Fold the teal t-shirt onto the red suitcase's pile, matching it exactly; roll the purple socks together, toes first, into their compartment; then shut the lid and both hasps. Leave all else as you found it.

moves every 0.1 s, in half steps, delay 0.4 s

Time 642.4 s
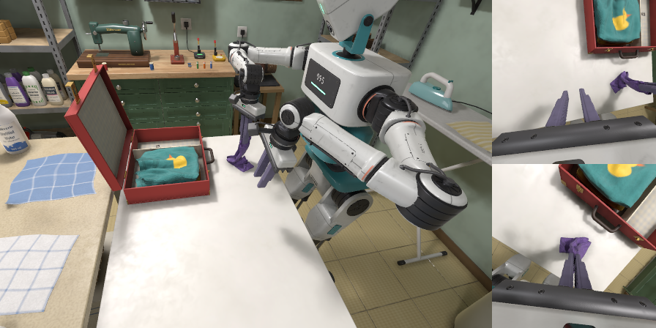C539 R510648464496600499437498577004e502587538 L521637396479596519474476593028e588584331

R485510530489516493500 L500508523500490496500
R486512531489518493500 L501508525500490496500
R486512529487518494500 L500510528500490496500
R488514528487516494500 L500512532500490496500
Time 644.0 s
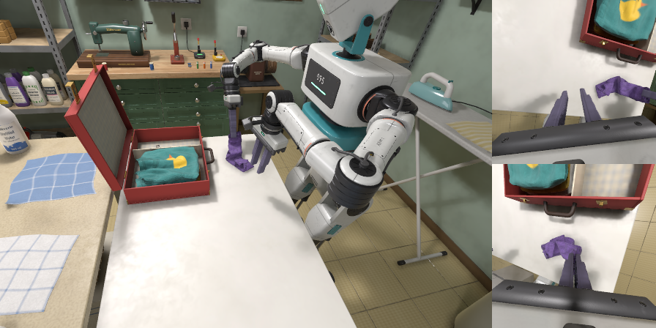C539 R500659487509592462481539590004e527595581 L521647424487598513446482582031e559588346

R498524517491510492500 L505522553500490496500
R499516510494506494500 L503514533
R499506503
hold
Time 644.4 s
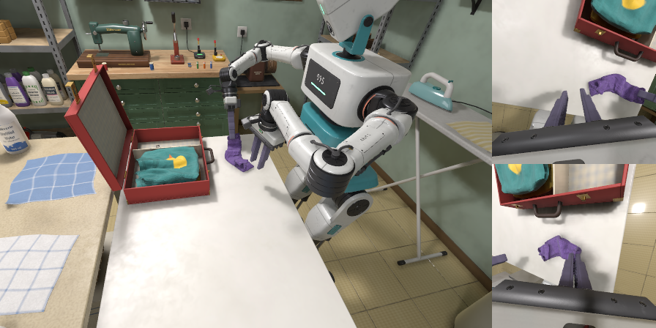C539 R499665491511587453492548587004e533596586 L522652436490599512439484578031e550590355

hold
L487508514500498500503
L476514527497496499500
L471518530496498498500
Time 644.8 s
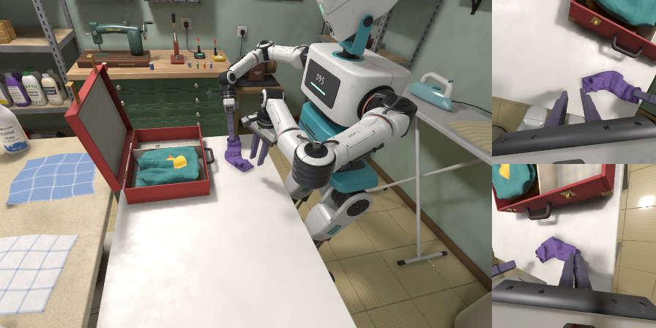C539 R499668494512585448498552585004e536596587 L523655443492599511436486575031e544592362

L472518528496498498505
L475518526497496499500
L479518524497496499500
L482518522497498499500
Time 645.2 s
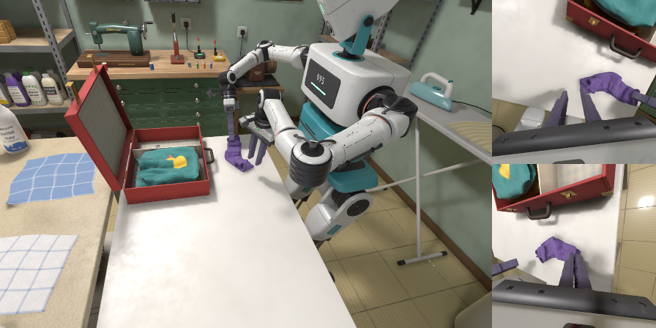C539 R499668494512585448498552585004e536596587 L520657446492599511435487574031e542593366

L485518518496498498500
L488518511496498498500
L492518507497498499503
L496518505498498501500
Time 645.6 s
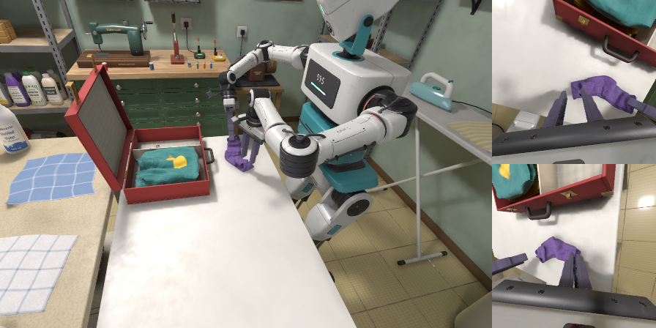C539 R499668494512585448498552585004e535596587 L515661452494599508433490573036e538595374

L498518504
L498518504
L498520501
L498520501
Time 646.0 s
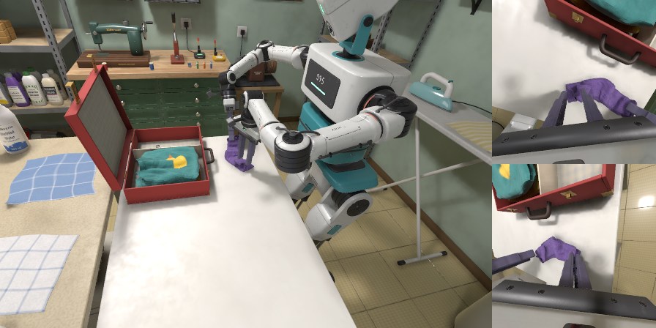C539 R499668494512585448498552585004e535596587 L512665454495600505431493572036e536596379

L498518501
L499518503
L500518500
L500512500
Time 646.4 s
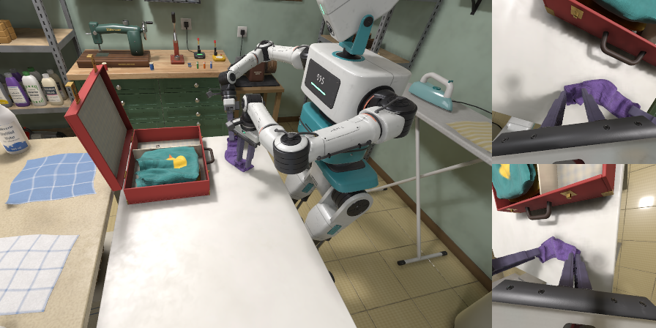C539 R499668494512585448498552585004e535596587 L511669455495600505431493572039e536598380

hold
hold
hold
L500502500500500500496
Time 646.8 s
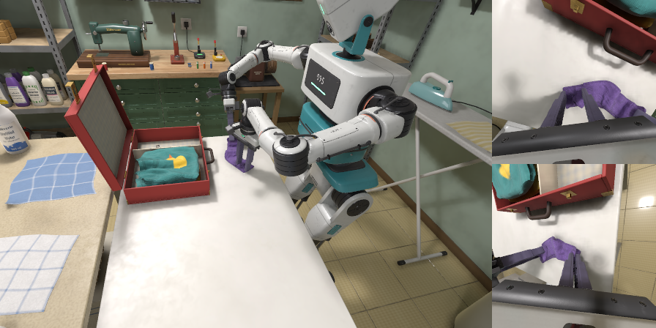C539 R499668494512585448498552585004e535596587 L511673455495600505431493572039e536600380

hold
hold
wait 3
L500502500499500498497
hold
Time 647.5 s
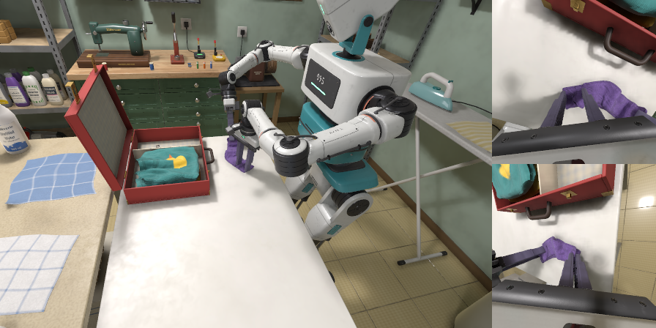C539 R499668494512585448498552585004e535596587 L511674455495600505431493572035e536601380

hold
L500502500500500500496
hold
hold
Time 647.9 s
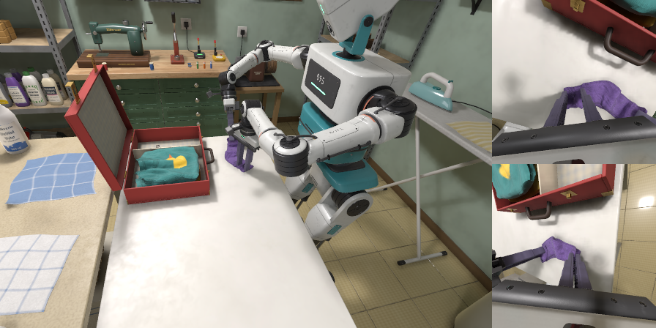C539 R499668494512585448498552585004e535596587 L511674455495600505431493572032e536601381

L502504499500500500496
hold
hold
L499504498498500501496
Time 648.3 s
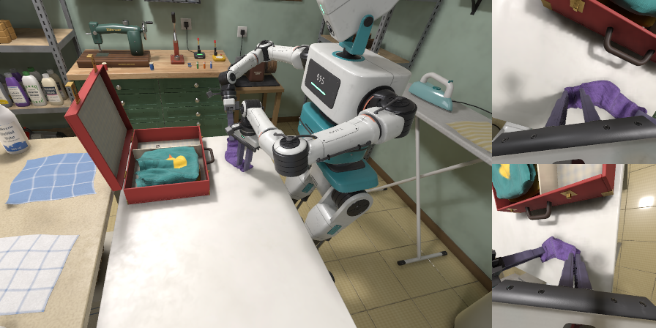C539 R499668494512585448498552585004e535596587 L511674455495600505431493572029e536601381

hold
hold
L502504499499500498496
hold
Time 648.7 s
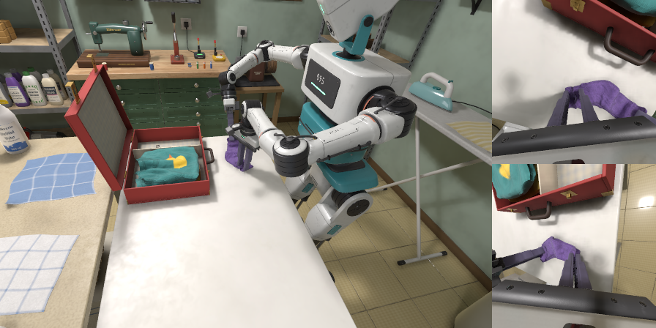C539 R499668494512585448498552585004e535596587 L511674455495600505431493572021e537601380

hold
L502504499500500500496
hold
L501504497499500498500
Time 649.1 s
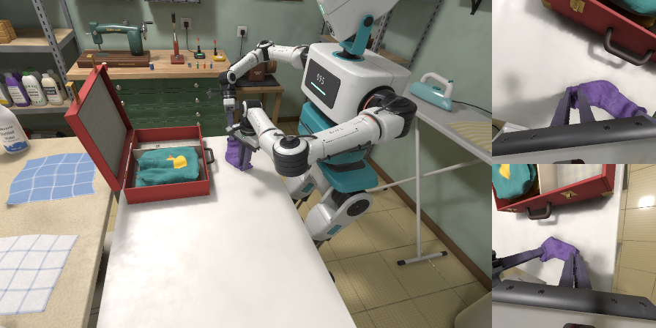C539 R499668494512585448498552585004e535596587 L511674455495600505431493572017e536601380

L501504497499500498496
hold
hold
L500504500499500498497
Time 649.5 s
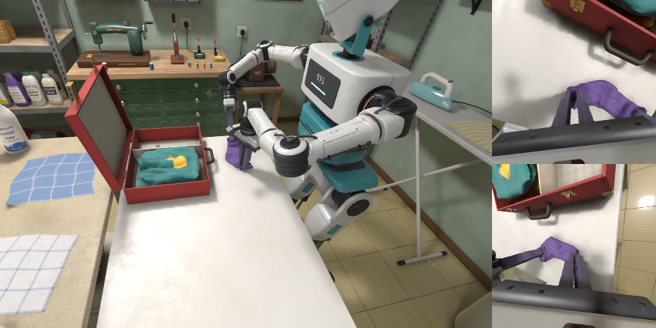C539 R499668494512585448498552585004e535596587 L511674455494600505431492572014e537601380

hold
hold
hold
L500496500497500499497
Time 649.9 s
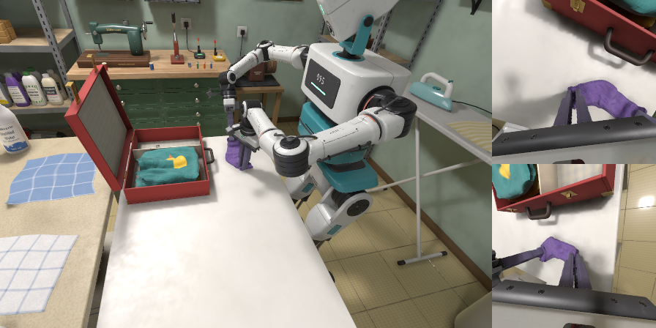C539 R499668494512585448498552585004e535596587 L511674455495600505431493572006e537601380

L499490503495500496500
L496486505495500496500
L496484505495500496500
L496482505495500496500
L498484504495500496506
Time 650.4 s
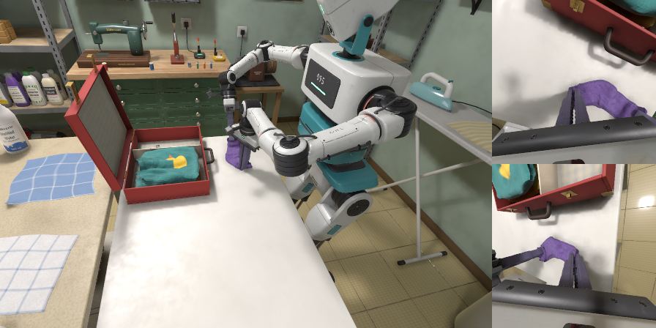C539 R499668494512585448498552585004e535596587 L511673455495600504431494572005e536600381

L498490501
hold
L500500500
hold
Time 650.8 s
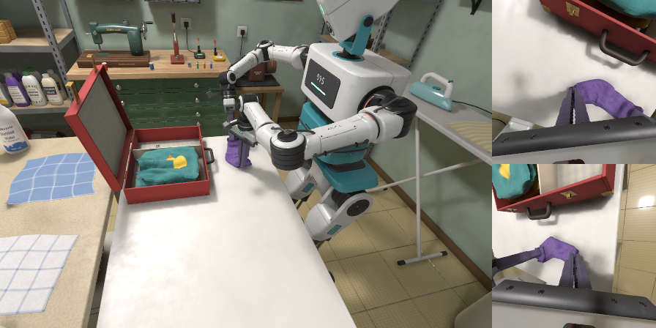C539 R499668494512585448498552585004e535596587 L510670456499600501431499572005e534598385

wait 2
L502506499500500500490
L502514496
L502516496
L502514496
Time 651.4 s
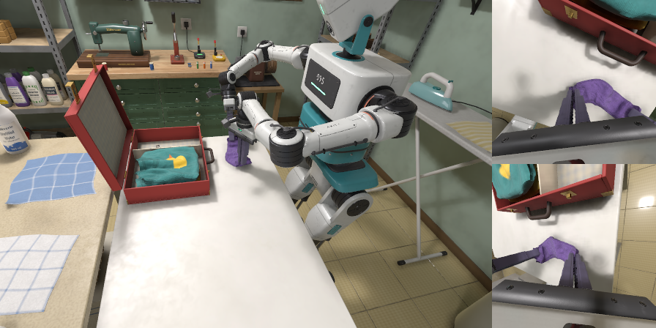C539 R499668494512585448498552585004e535596587 L510669456500600499431500572006e534597386

L502514496
L502514496500500500510
L502510496500500500508
hold
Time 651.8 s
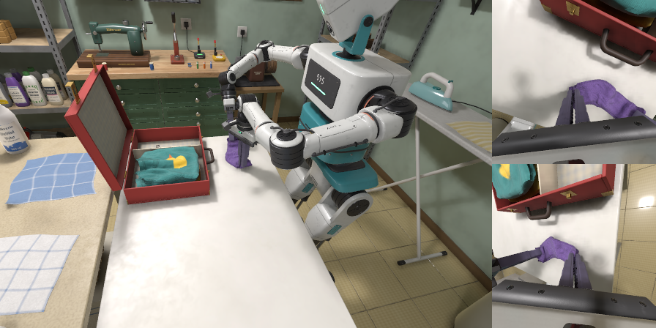C539 R499668494512585448498552585004e535596587 L511671456500600499431500572005e534599385

hold
hold
hold
L502502499500500500508
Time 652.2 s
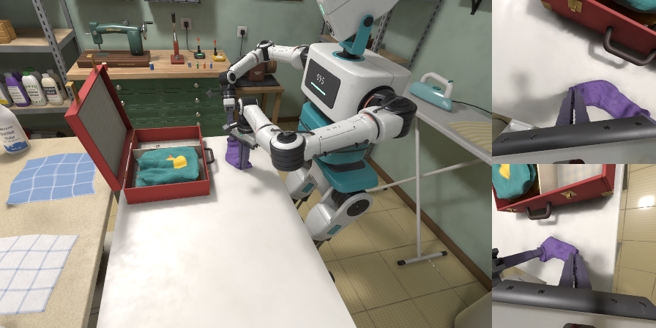C539 R499668494512585448498552585004e536596587 L511673455500600500431500572005e535600384

hold
L502504496500500500515
L504504495
L504504495499500498508
L504504495
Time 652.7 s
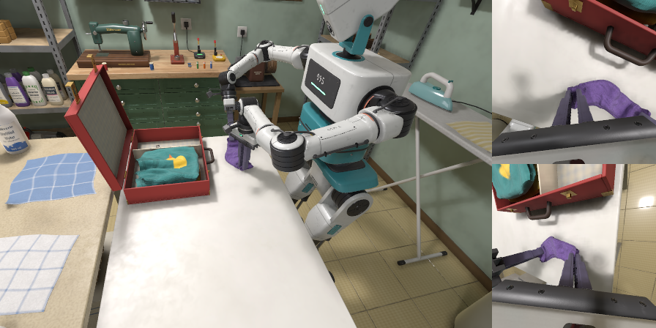C539 R499668494512585448498552585004e535596587 L511673455500600500431500572014e535600384

L504502495
L508502493
L507504492
L508504491
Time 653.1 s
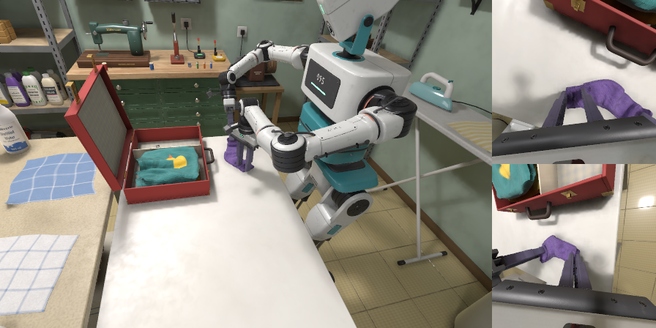C539 R499668494512585448498552585004e535596587 L512673455500600500431500572036e535600383

L510504490
L510504490
L510504490499500498503
L510504490
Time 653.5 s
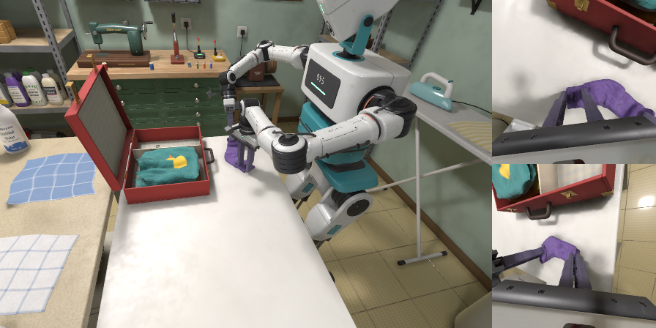C539 R499668494512585448498552585004e535596587 L513673453500600500431500572036e536600382

L509504488
L509504488
L510504490
L510504490
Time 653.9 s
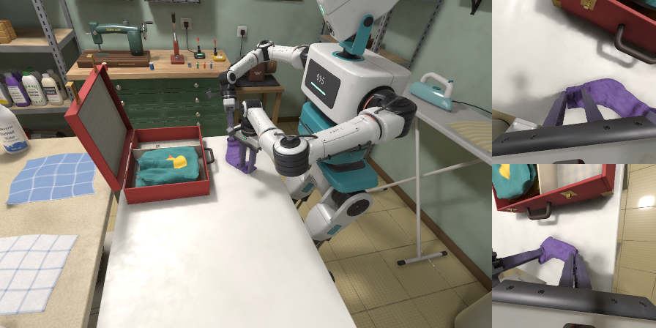C539 R499668494512585448498552585004e535596587 L515673452500600500431500572036e537600380

L510504490
L510504490
L510504490
L510504490
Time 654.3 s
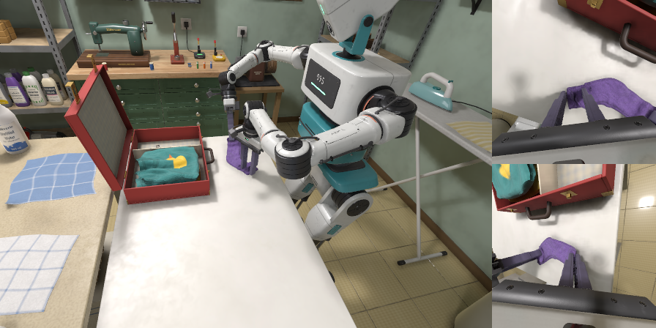C539 R499668494512585448498552585004e535596587 L517673450500600500431500572040e537600378

L510504490
hold
L502502496
hold
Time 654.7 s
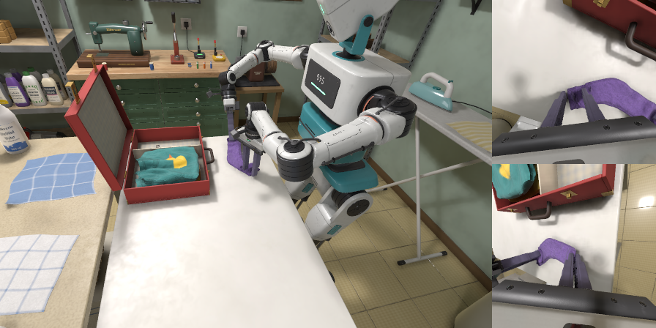C539 R499668494512585448498552585004e535596587 L518674448500600500431500572040e538600376

hold
hold
hold
hold
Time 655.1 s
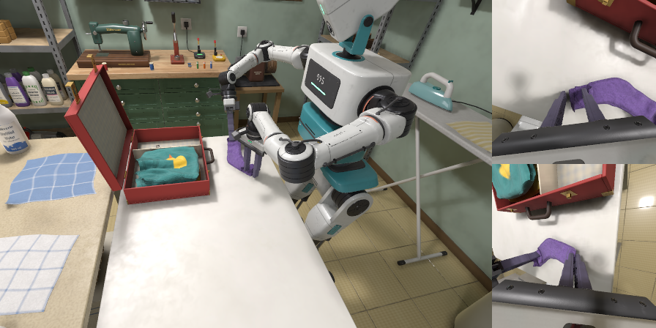C539 R499668494512585448498552585004e535596587 L519674447500600500431500572039e539600374

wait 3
L504502495
L508502493
L511502491
L511502491
L508500491
L508500491
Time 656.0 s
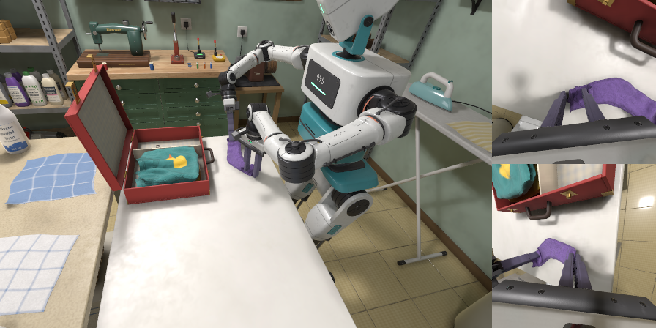C539 R499668494512585448498552585004e535596587 L520674446500600500431500572039e539600374

L508500491
L508502491
L511502491
L511500491
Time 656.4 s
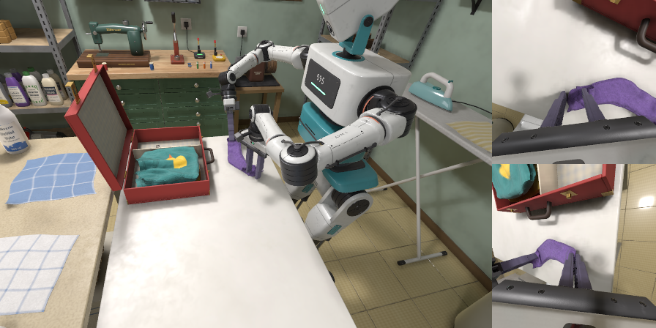C539 R499668494512585448498552585004e535596587 L522674445500600500431500572039e540600372

L508500491
L507500492e502492492
L504500495
hold
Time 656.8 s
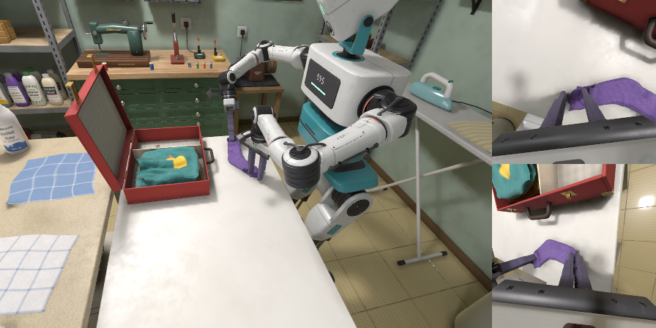C539 R499668494512585448498552585004e536596587 L524674443500600500431500572039e541600370

hold
hold
hold
hold
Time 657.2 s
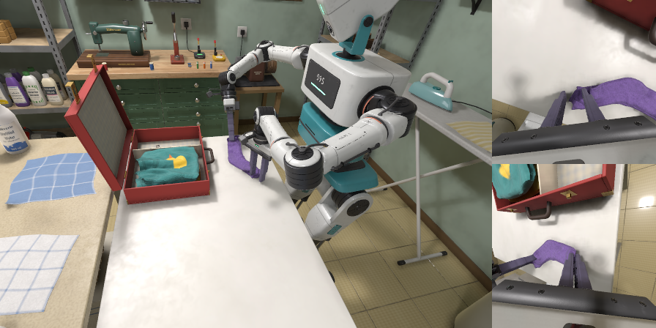C539 R499668494512585448498552585004e535596587 L525674441500600500431500572039e542599368

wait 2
L502504499503500505500
L503504501507500508500
L501504502509500508500
L500502500509500508500
L500502500
hold
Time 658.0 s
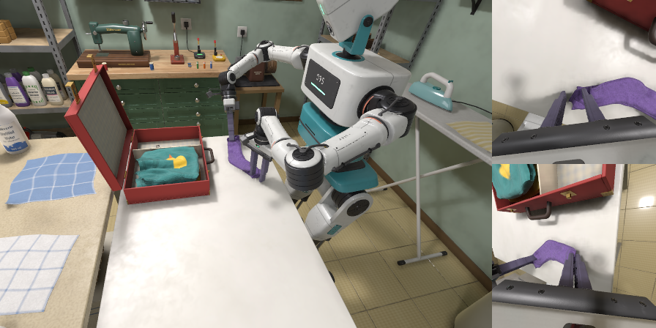C539 R499668494512585448498552585004e536596587 L526674441498600501431497572039e542600368

hold
L499502503500500500496
hold
hold
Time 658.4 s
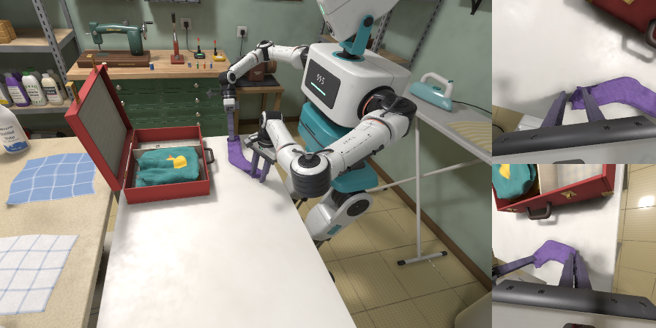C539 R499668494512585448498552585004e536596587 L526675441493600506431491572040e545601363

hold
L498500501500500500496
hold
L498500501500500500496
L498500504
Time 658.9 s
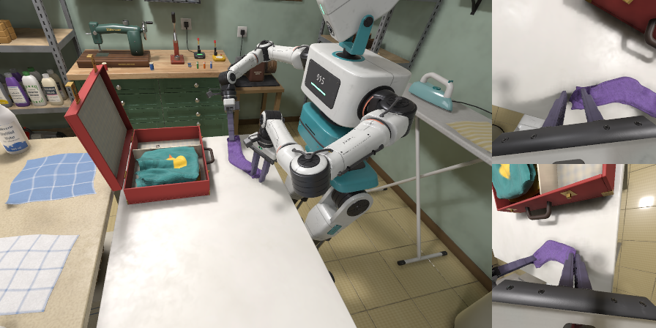C539 R499668494512585448498552585004e536596587 L526675441493600506431491572036e545601364

L498500504500500500496
L496500505
L496500505500500500496
L496500505
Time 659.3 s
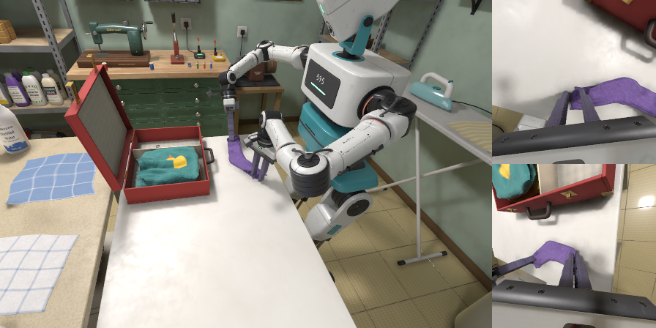C539 R499668494512585448498552585004e536596587 L525675442493600506431491572028e545601364

L494500506500500500496
L492500507
L492500507500500500496
L494500506
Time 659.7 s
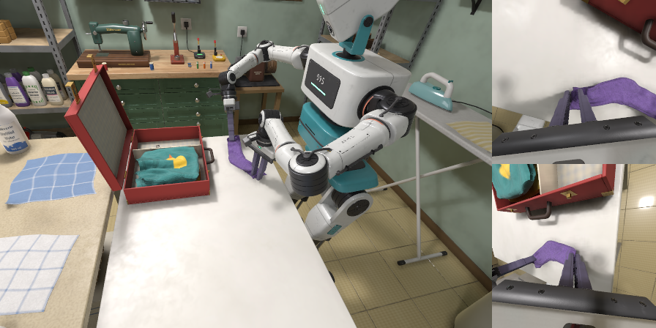C539 R499668494512585448498552585004e535596587 L525674443493600507431491572020e544601365

L498500504500500500497
L498500501
L500500500500500500497
hold
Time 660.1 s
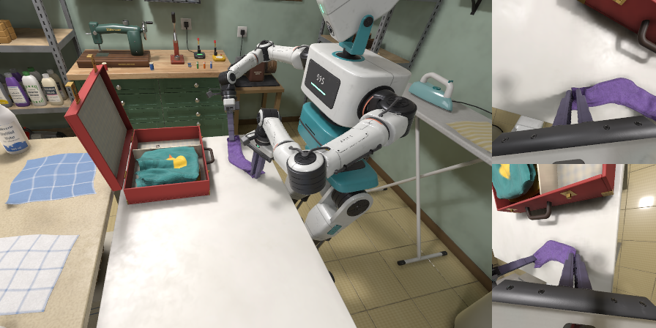C539 R499668494512585448498552585004e535596587 L523674444493600507431491572012e543601366

hold
hold
L499502498500500500497
hold
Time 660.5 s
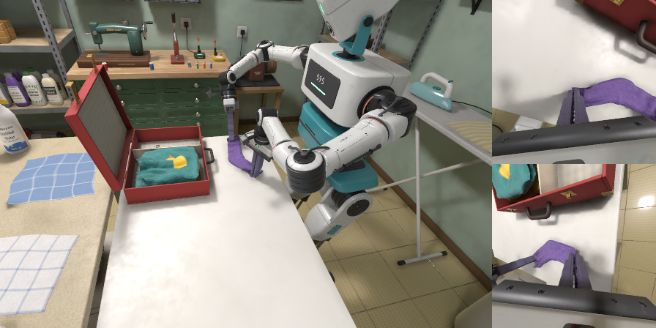C539 R499668494512585448498552585004e536596587 L523674444493600507431491572003e543601367

hold
L500492500496500498506
L499486503494500494500
L498484504494502494500
L496486505494502494500
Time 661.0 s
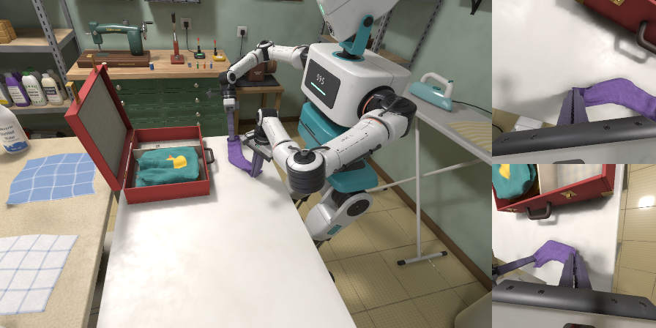C539 R499668494512585448498552585004e536596587 L523674444493600507431491572003e543601367

L496490505494502494500
L495494507493502495500
L490498510490500494500
L489500513487500489500
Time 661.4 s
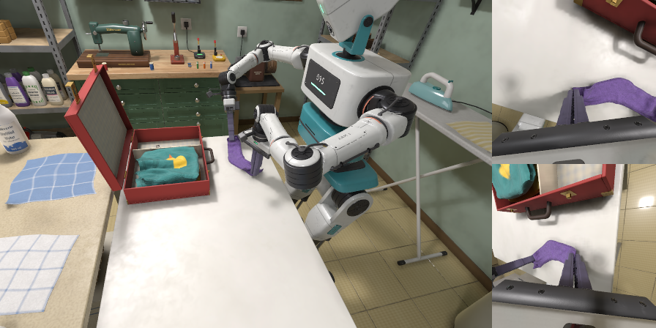C539 R499668494512585448498552585004e536596587 L523672445497600504432495573003e541599369

L489502513486500487500
L490504510489500488500
L494504506
L497506502497500499500
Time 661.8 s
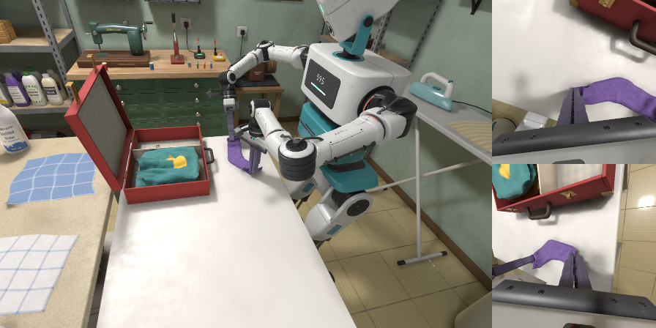C539 R499668494512585448498552585004e535596587 L521670446501600498432503573003e538598375

L498508501
L498508501
L500508500
L500508500502500499510
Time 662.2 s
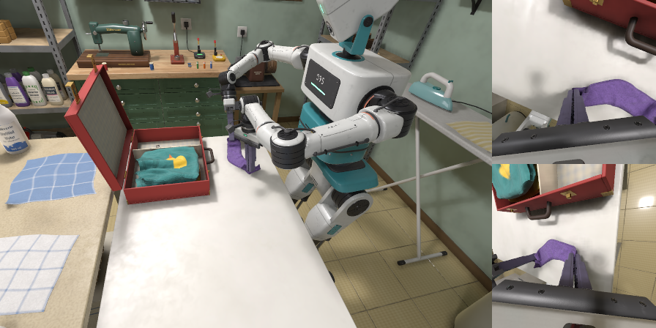C539 R499668494512585448498552585004e535596587 L519671448510599490433514573003e535597384

L499506503503500501507
L496502505502500503513
L496500505503500505500
L496500505505500504519
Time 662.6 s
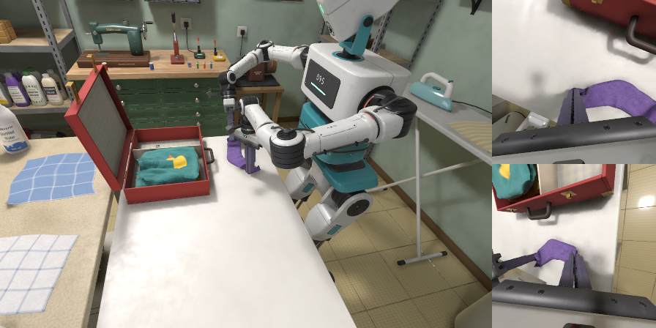C539 R499668494512585448498552585004e535596587 L519673449509599489433514573003e535598385

L496500505504500502500
L494500506504500502525
L494500506505500504500
L496500505505500504519
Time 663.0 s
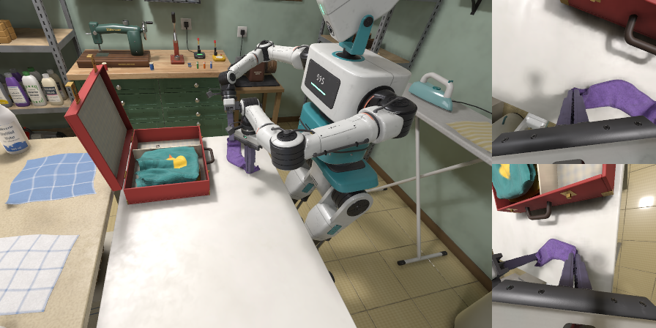C539 R499668494512585448498552585004e536596587 L518673449507599491433512573003e535599384

L496500505505500504500
L496500505
L497500502501500502500
hold
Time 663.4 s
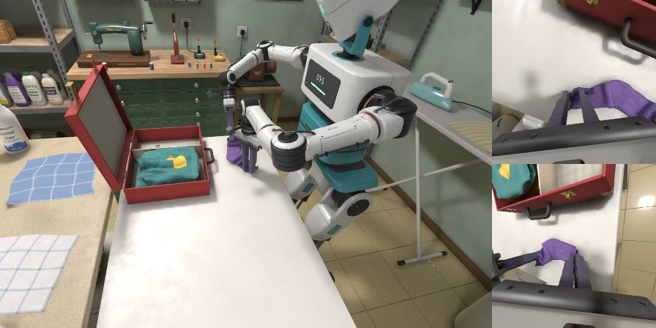C539 R499668494512585448498552585004e536596587 L517673450505600494432508573028e535599383

L500500500
hold
hold
L500502500
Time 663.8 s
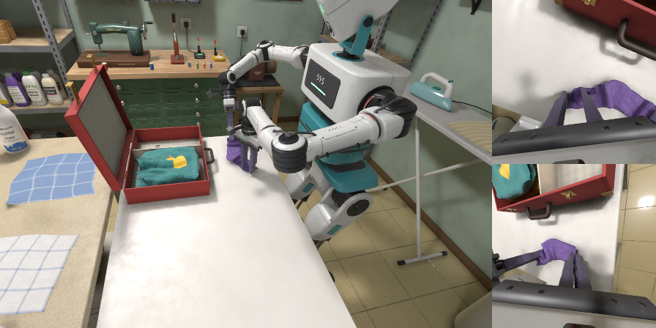C539 R499668494512585448498552585004e536596587 L516673451503600496432504573034e536599382

hold
L500504500
L502504499
hold
L502502496
L504502495
